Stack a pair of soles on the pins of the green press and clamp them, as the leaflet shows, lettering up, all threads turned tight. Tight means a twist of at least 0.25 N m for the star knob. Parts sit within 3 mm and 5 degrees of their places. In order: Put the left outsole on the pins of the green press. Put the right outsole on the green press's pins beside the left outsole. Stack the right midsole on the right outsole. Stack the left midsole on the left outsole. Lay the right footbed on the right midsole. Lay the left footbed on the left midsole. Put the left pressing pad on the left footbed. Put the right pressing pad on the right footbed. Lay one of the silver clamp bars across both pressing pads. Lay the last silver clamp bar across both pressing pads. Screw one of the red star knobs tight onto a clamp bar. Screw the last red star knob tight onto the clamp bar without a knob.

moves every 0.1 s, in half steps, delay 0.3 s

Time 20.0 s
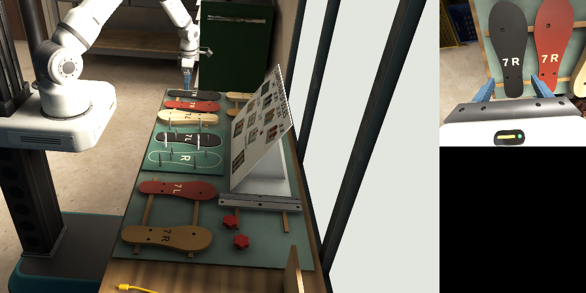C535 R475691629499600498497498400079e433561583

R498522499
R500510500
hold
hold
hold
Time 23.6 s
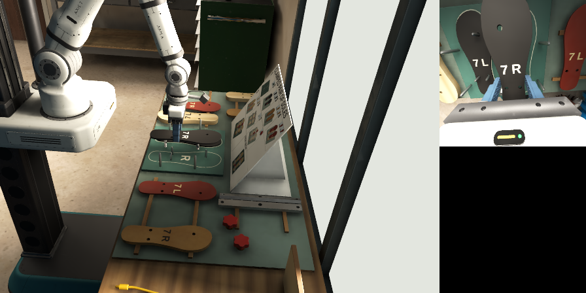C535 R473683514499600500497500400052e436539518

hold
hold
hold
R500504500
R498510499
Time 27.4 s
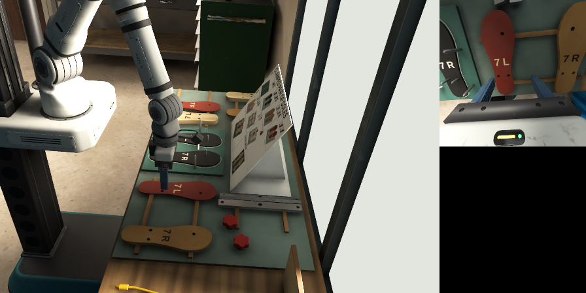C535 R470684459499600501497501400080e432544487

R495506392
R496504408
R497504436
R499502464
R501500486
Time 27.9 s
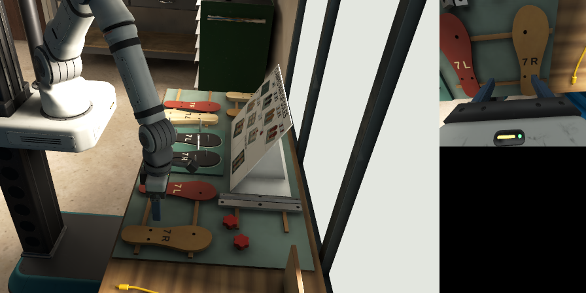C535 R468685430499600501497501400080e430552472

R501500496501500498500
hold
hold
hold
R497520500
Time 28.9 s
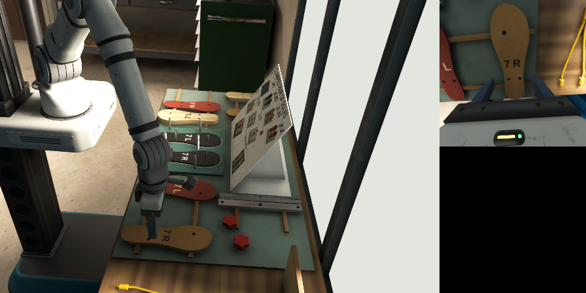C535 R467690421500600501497501400080e430558465

R500522500
R500510500500500500500
hold
hold
hold
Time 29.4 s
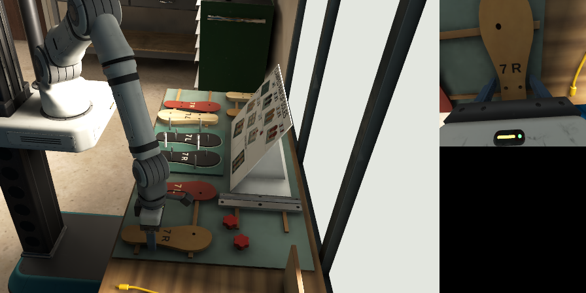C535 R466701421500600501496501400073e433564461

hold
R500468500
R501436506
R502412524
R502412551
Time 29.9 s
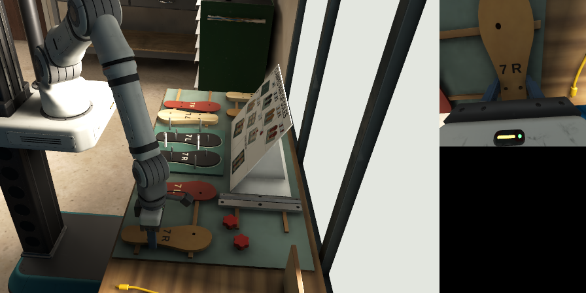C535 R466701421500600501497501400054e433565461

R504432580
R504458602500500500500
R506482614
R506494616
R505500615
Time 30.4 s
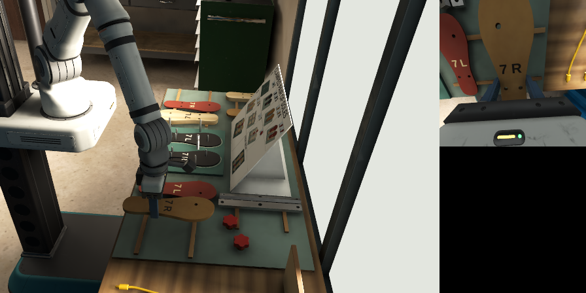C535 R467682433500600500496501400054e428550473

R505502615
R506500616500500500500
R505500618
R506500616
R505502615
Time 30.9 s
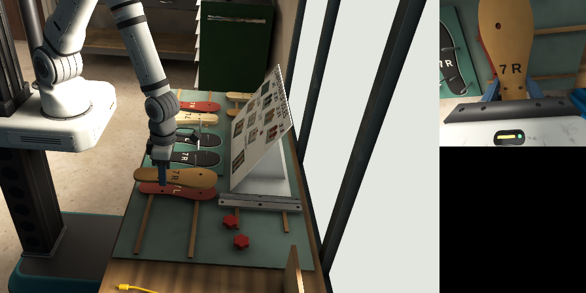C535 R469681462500600500496500400054e429542489

R506500616
R506502616
R507510609
R505520598
R505536568
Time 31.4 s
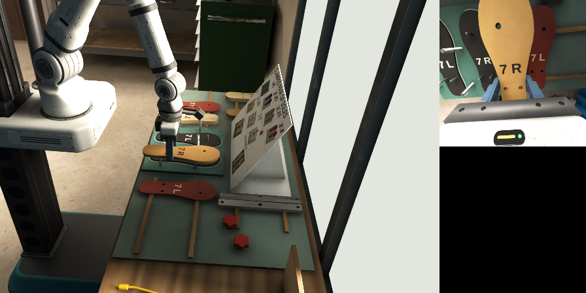C535 R471681492500600500496500400054e432539505

R504546535
R503538510
R502518501
R500504500
hold
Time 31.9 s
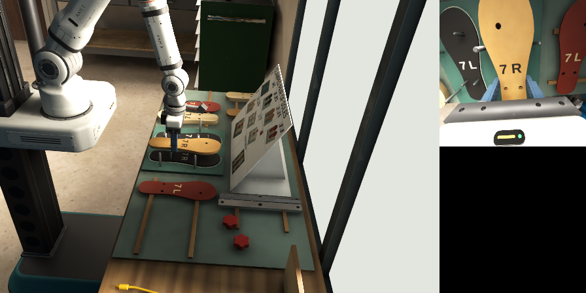C535 R472689510500600500496500400054e439542515

hold
hold
R500504497
R500510497498502499500
R501514498
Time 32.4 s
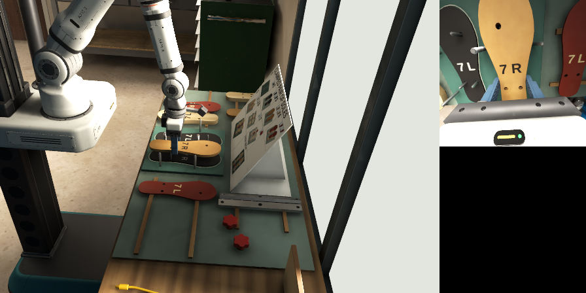C535 R473690510500600500496501400054e441543515

R500514500
R500518500
R500524500
R500528500
R500526500
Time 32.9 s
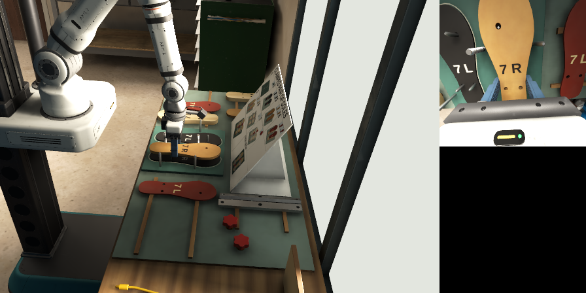C535 R473693510501600500496500400054e444545515

R500516500
hold
hold
R498502499500500500516
hold
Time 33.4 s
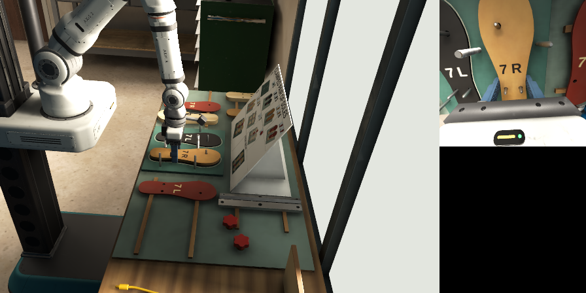C535 R473699510501600500496500400054e449549514

hold
hold
R500482500
R500454500
R506430512500500500509
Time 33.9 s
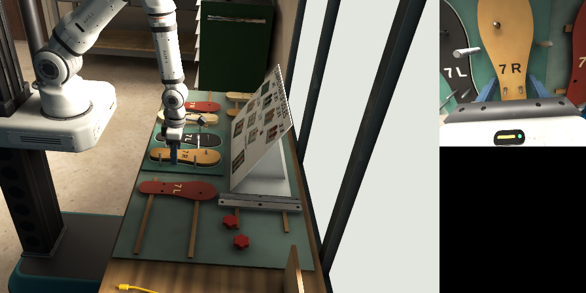C535 R473699510501600500496500400070e449550514

R516420532
R531432560
R542456581
R549478593
R552492598
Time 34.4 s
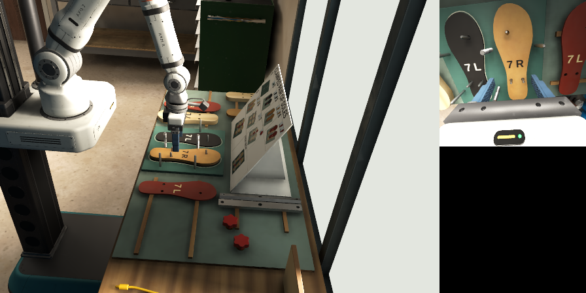C535 R475685514501600500496500400079e439541517

R554498599
R552500598500498500500
R552500598
R552500598500500500500
R553502601
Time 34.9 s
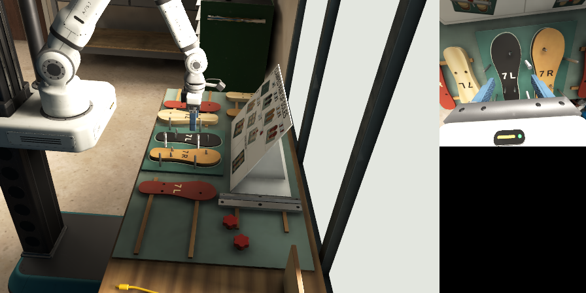C535 R488680538501600499496499400079e439541530

R553500601
R552500598
R553500596
R556502596
R562502595
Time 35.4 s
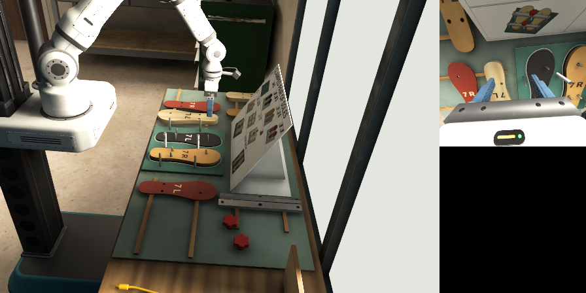C535 R501681560500600499496499400079e445548544

R567504588500498500500
R573506583
R582512570
R593516553
R589518528
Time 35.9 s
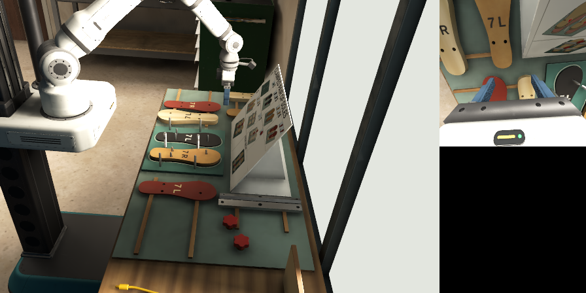C535 R518681586500600498497498400079e452560556

R575516503
R549512491
hold
hold
R500498500
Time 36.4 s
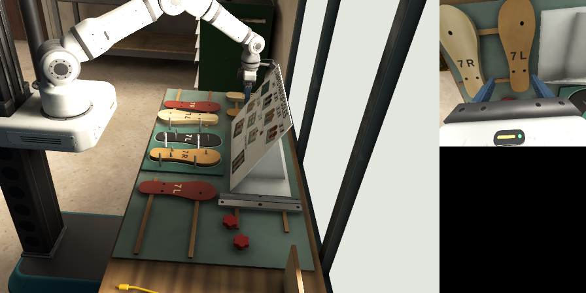C535 R538685595500600498497498400079e463580562

R500498500498500499500
hold
hold
R502522491500500500497
R505544484
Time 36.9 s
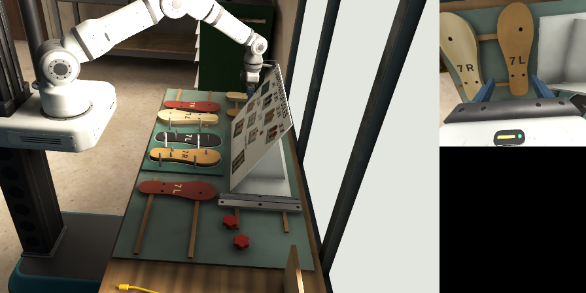C535 R540686594500600498497498400079e465582562

R504558481
R503554485501500498500
R502548491
R502538497500500500470
R500524500
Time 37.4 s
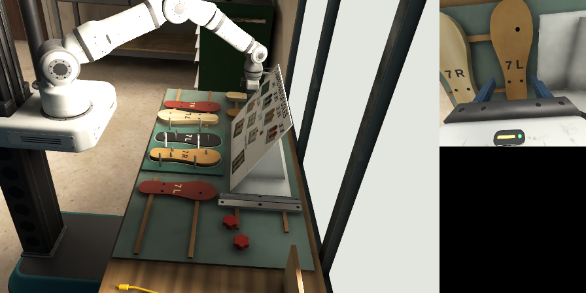C535 R541694591500600498497498400076e467586561

R500510500
hold
hold
hold
R499470504
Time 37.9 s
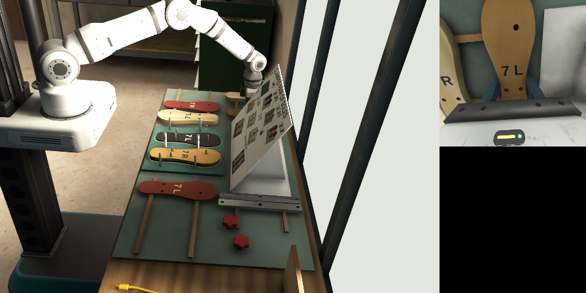C535 R541701590500600498497498400055e469591561

R496438509
R475412514
R448412514
R419430512
R398456507
R385482505
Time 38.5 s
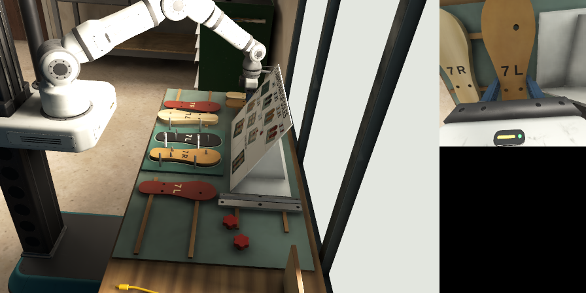C535 R538689592501600498497498400055e466584561

R383492501
R384498489
R386500473
R395500453
R406500436
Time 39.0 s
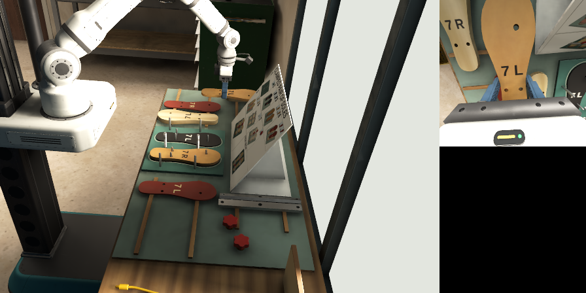C535 R511681594501600498497498400055e451562562

R423500416
R438500402
R454500394
R464500390
R468500388500500500500
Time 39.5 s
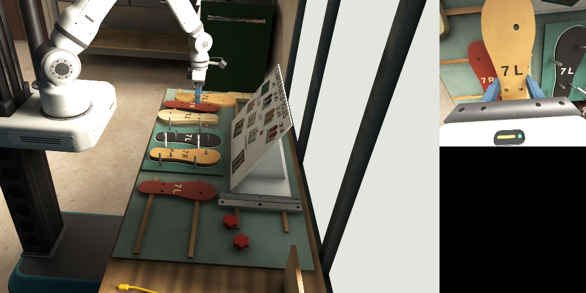C535 R487681579501600499497499400055e439547556

R471500387
R475508392
R477520403
R484536434
R492546467
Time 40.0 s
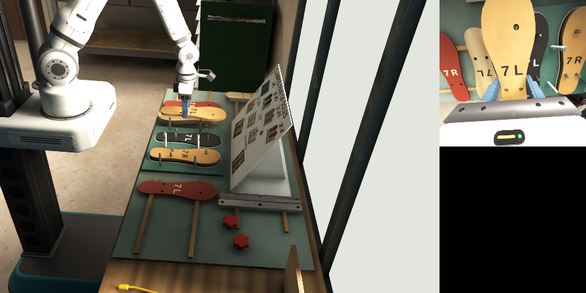C535 R478681551501600499497499400055e435540541

R500536490
R501520498
hold
hold
hold
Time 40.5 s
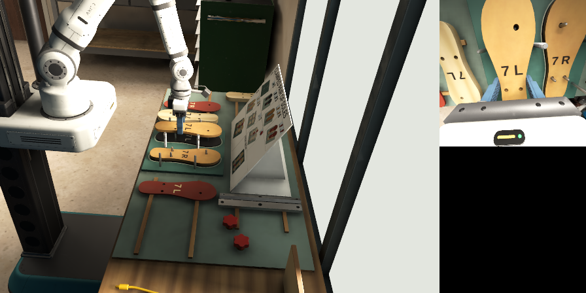C535 R475690540500600499497499400055e441543535

hold
R500504500502498501500
R502508501
R502512501
R500514500
R498520499
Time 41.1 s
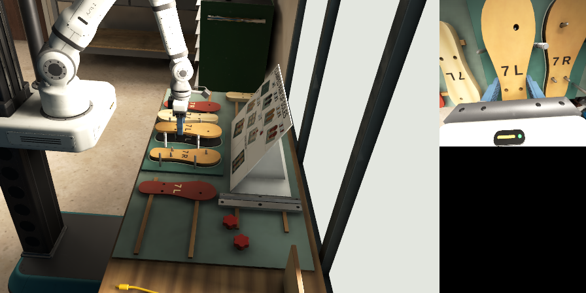C535 R475690540500600499497499400055e442544535

R500524500
R500526500
R500526500
R500516500
R500506500
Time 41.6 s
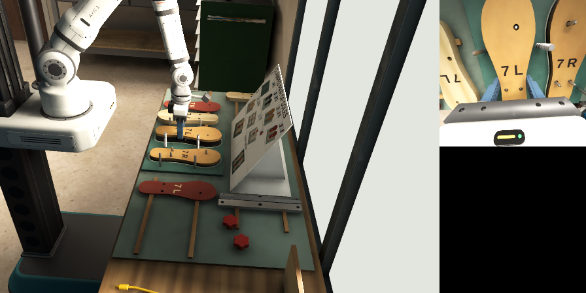C535 R475695540500600499498499400055e446547535

hold
hold
R498500499500500500515
hold
hold
hold
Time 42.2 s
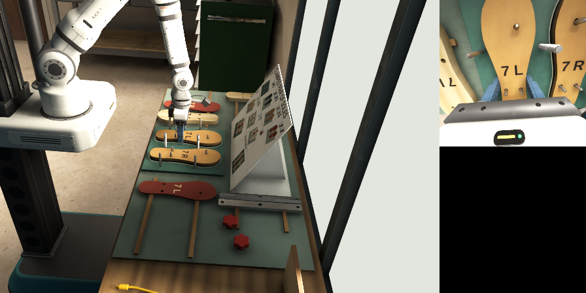C535 R475698540500600499498499400055e449550536

hold
hold
R502486501
R502460501
R499434512500500500509
R496422532
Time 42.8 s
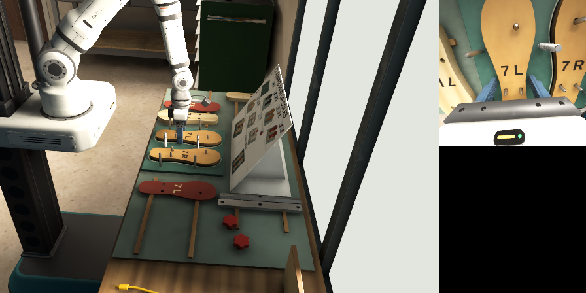C535 R475699540500600499498499400070e449550536

R497434562
R498460588
R497484602
R496500606
R496506606
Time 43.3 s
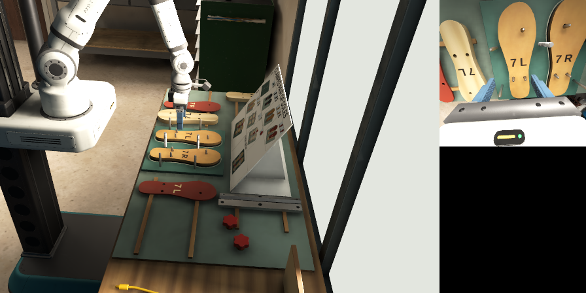C535 R475684546500600499498499400079e436540537

R496508606500500500500
R495508605
R495508608
R495508605
R496508604
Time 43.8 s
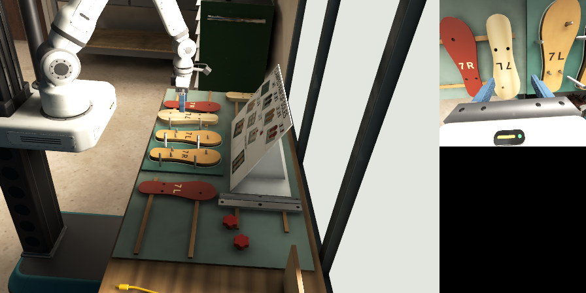C535 R474683573500600499498499400079e434543552

R497506589
R499506566
R499502539
hold
hold
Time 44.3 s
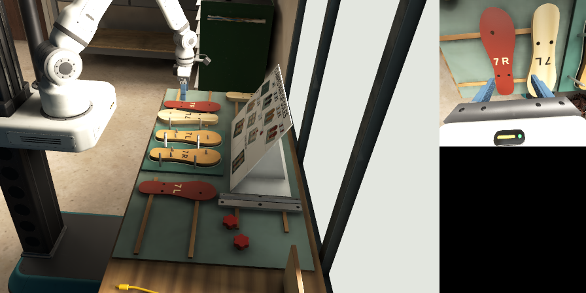C535 R474685599500600498498498400079e433549567

R500500500499500502500
hold
R500500500500500500500
R501510498
R501530498
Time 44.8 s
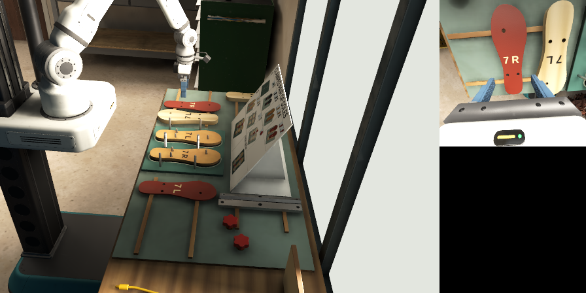C535 R473685604500600499498499400079e433550569

R503550500
R504560501500502500500
R503556500
R500546500
R500532500502500501467
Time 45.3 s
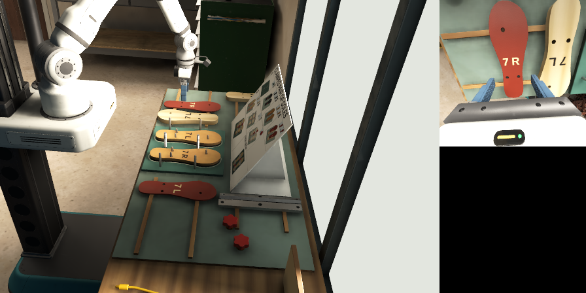C535 R474691604499600499498499400079e435554571

R498516499
R500504500500500500500
R500500500
hold
hold
